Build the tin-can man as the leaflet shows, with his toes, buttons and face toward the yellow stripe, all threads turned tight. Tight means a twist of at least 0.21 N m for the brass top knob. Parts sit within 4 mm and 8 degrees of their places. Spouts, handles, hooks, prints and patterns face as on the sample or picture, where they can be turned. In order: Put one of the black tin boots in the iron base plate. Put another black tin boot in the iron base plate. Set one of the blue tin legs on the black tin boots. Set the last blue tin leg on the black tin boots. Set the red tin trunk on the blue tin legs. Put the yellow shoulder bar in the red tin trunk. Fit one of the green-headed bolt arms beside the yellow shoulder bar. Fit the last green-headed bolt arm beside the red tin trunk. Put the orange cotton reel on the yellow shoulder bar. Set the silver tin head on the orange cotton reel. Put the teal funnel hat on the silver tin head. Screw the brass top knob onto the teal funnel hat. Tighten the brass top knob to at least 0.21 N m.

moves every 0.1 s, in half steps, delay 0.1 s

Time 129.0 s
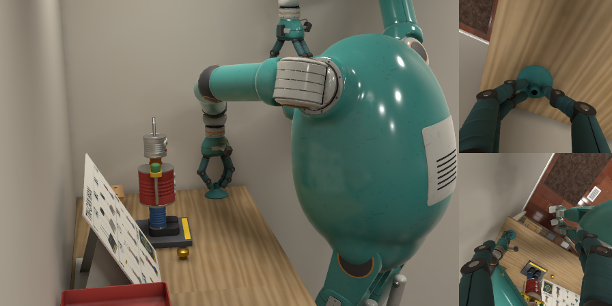C516 R544591784500600500569500428126t500425646i512574647m488574647e614521805 L491677792500600500413500450020t500519645i512482647m488481646e493589723

L500500500t500495500i500505500m500504500
Lt500495500i500505500m500504500
Li500505500m500504500
L500498500t500499500m500504500
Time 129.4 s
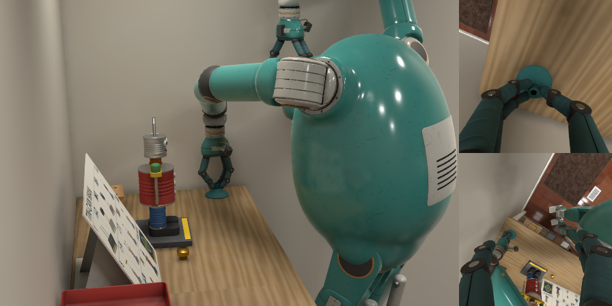C516 R544591784500600500569500428126t500425646i512574647m488574647e614521805 L491677792500600500413500450010t500513646i512487647m488485646e493589723

L500486500t500499500i500501500m500500501
L500470500t500491496i500506497m500505498
L500444500t500483492i500512495m500511495
L499420498t500482491i500513494m500513494
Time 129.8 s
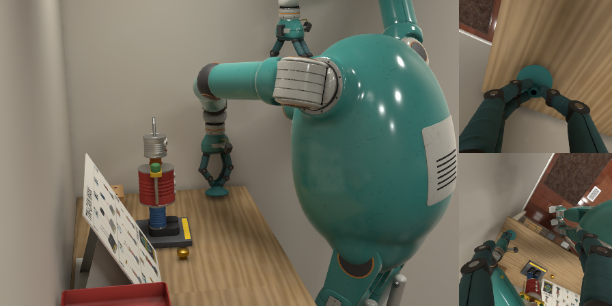C516 R544591784500600500569500428126t500425646i512574647m488574647e614521805 L491672792500600500413500450007t500512645i512489647m488487647e491584722

L494398487500502500500t500485493i500512495m500512495
L489386474500504500500t500486494m500511496
L477386455500508500500t500487494
L468394439499510498500
